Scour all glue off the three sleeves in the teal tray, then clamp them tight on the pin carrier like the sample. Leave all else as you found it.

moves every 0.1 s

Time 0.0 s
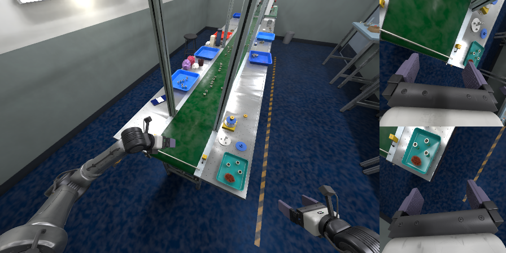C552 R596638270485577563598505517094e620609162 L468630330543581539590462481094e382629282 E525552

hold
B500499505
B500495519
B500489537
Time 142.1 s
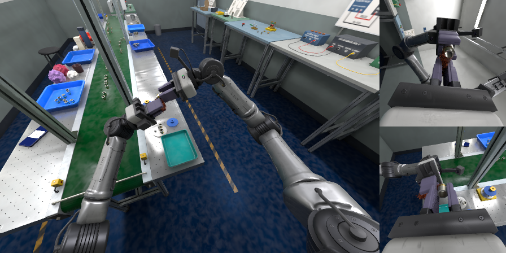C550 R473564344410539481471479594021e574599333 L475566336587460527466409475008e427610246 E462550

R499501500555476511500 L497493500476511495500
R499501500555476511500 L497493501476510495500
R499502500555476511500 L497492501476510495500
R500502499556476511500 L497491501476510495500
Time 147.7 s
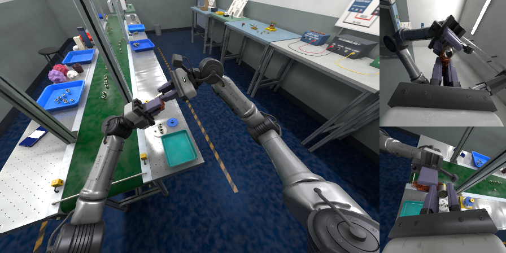C550 R473564344410539481461444573021e573599333 L474565336588461527462408493008e425607246 E462550

R499501499555476511500 L497492501477510495500
R499502499555476511500 L497492502477510494500
R499502499555476512500e495506498 L497493503476510495500
R500501499555476511500 L496493503476511495500
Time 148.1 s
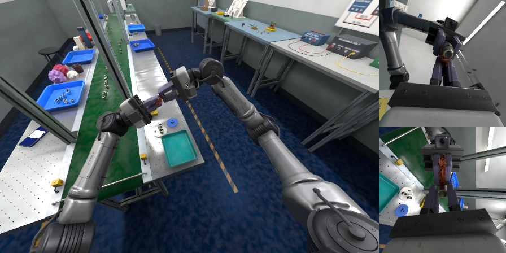C550 R473564344410539482461408495021e572601333 L473562337589464527457415531008e420602246 E462550

R499501499556476511500 L496493504476511495500
R499501499553476510500 L497493504478509495500
R499501499535484504500 L498493498489504497500
R499501498513494496500 L499494490504498500500
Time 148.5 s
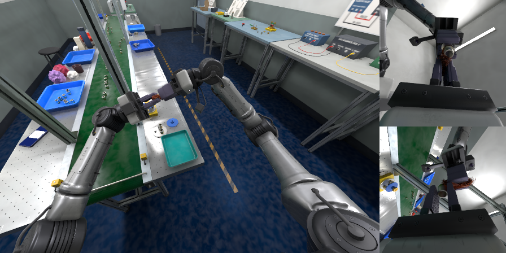C550 R473564345410540482484432429021e571601333 L472560337591467526458431558008e418596247 E462550

R499502498500502484500 L504497487523490504500
R499499499496506474500 L511503488539483509500
R500497501495509467500 L516509490550479511500
R500497501495511465500 L519512492553478511500
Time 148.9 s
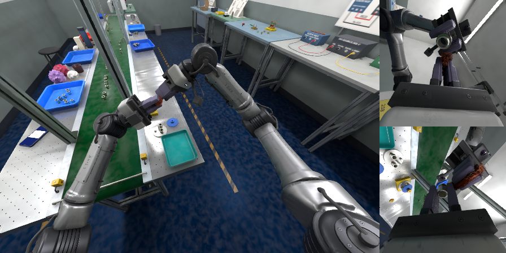C550 R472565344427567485458439433021e565588337 L475560332589463527459409508008e420606244 E462550

R499498500497512466500 L523511497552478511500
R498499499499512469500e478453504 L528507502547480510500
R499499499500510476500e488455502 L525502505537484508500e534514510
R500499501500507484500e495466501 L518500505525489505500e518507506
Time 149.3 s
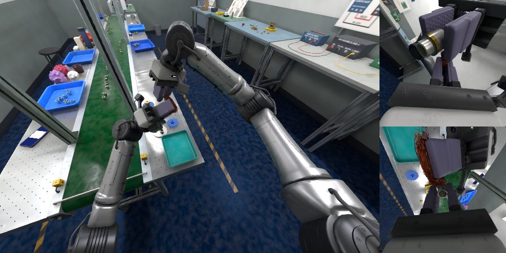C550 R472565344460591492426463444021e556570339 L485564332587457525479423440008e434616246 E462550

R500500501500504492500 L509501503512494503500e511505504
L502499500504498501500e506501502
hold
hold
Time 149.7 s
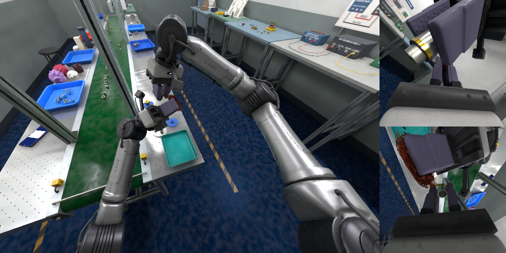C550 R472564344467594493422468447021e555565339 L487563332586456525484430431008e437616247 E462550

R501500500492521498500e506488500
R500500500484543497500
R500499500481553496500
R500500500481554496500
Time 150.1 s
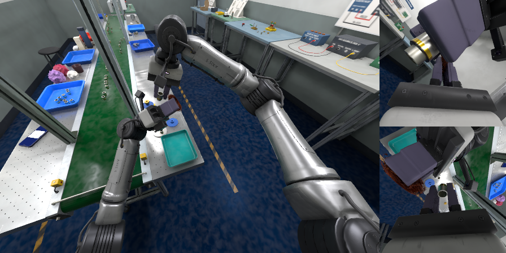C550 R472564344467594493406467496021e557562339 L487563332586456525484430431008e437616247 E462550

R500500500481554496500
R500500500481554496500
R500500500481554496500
R500500500481554496500
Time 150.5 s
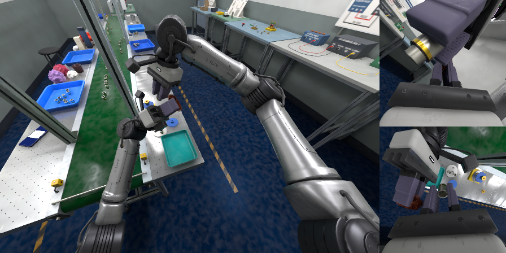C550 R472564344467594493432482571021e557561339 L487563332586456525484430431008e437616247 E462550

R500500500481554496500
R500500500482551496500
R500500500488532498500
R500499500496512499500
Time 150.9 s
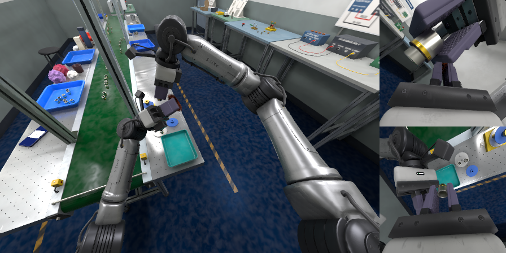C550 R472564344467594493491505599021e558560339 L487563332586456525484430431008e437616247 E462550

R500499500499502500500
hold
R500501500499504500500
R500500500493522498500
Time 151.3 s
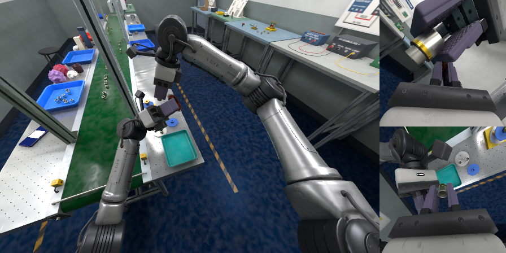C550 R472564344467594493495506600021e558560339 L487563332586456525484430431008e437616247 E462550

R500500500485541497500e502495500
R500500500481552496500
R500500500481554496500
R500500500481554496500
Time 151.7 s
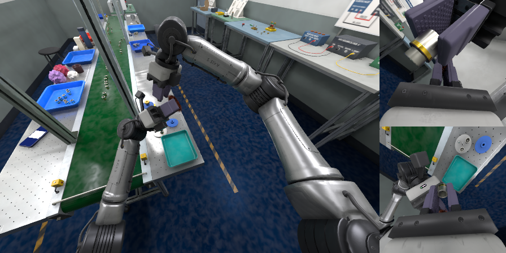C550 R472564344466594493558527577021e559559339 L487563332586456525484430431008e437617247 E462550

R500500500481554496500
R500500500481554496500
R500499500481554496500
R501499500480554496500
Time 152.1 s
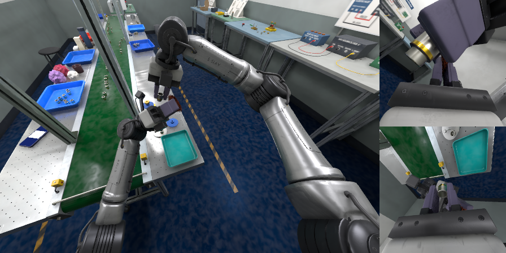C550 R472564344466594493594534504021e560558339 L487563332586456525484430431008e437617247 E462550

R501500500482550496500
R500501500488532497500e503494499
hold
R500499500499502500500
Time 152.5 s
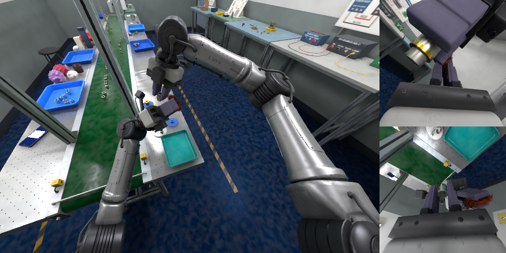C550 R472564344466594493585527454021e561556338 L487563332586456525484430431008e437616247 E462550

hold
R500500500
R501500501501498500500 L499501500
R507499502504491499500 L491504498
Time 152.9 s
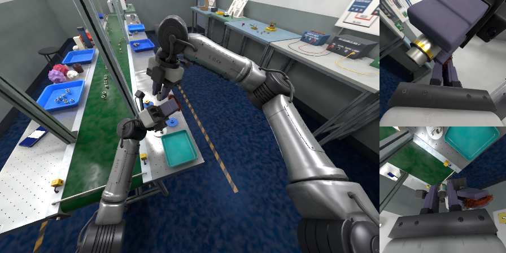C550 R472564344466594493585527455021e561556338 L487563332586456525484430431008e437616247 E462550

R513499505506481499500 L481508496500500501500
R509512509508469498500 L470512494501499508500
R500529512509461497500 L464514492503498517500
R492541514509456497500 L469517493505498528500
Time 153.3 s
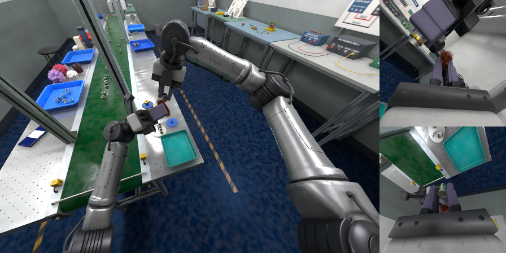C550 R475569347472596490596527496021e561558339 L476568330590466526493430429008e427615243 E462550

R489545515509454498500 L481520494507500536500
R489547516510453498500 L496527496508502540500
R490547517510453497500 L506535498508504541500
R490546517510453497500 L512540498507506541500
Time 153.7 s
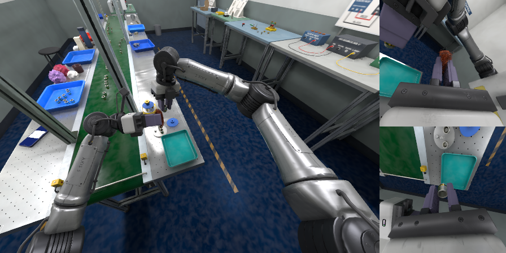C550 R471589354484598488577520560021e554566339 L473579328596515523527444422008e415601243 E462550

R489546517509453498500 L512541498507507540500
R489547517509453498500 L512541498507508540500
R489546517510454497500 L511543498505509540500
R489543518509455497500 L512544498504512540500
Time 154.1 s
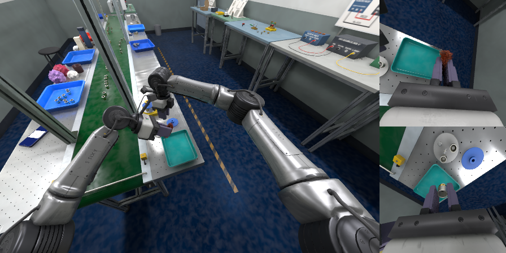C550 R466608361494600494522507597021e545573338 L478597328575565516542473413008e415589247 E462550

R490539518507458498500 L511545498502514539500
R492531516505466498500 L510546497500516538500
R494521513503475498500 L510546497498516536500
R497510507501486499500 L509540498498515532500
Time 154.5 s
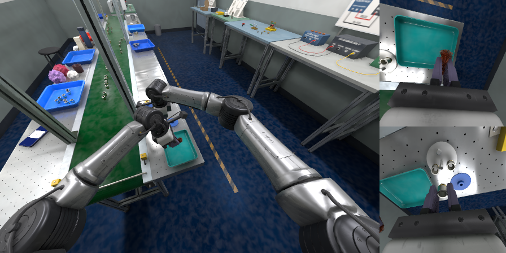C550 R462622368500600499473501596021e538577336 L482616326532595505530495405008e425580255 E462550

L507533499498513527500
L505523499498509520500
L503516499499506514500
R499500500 L501507499
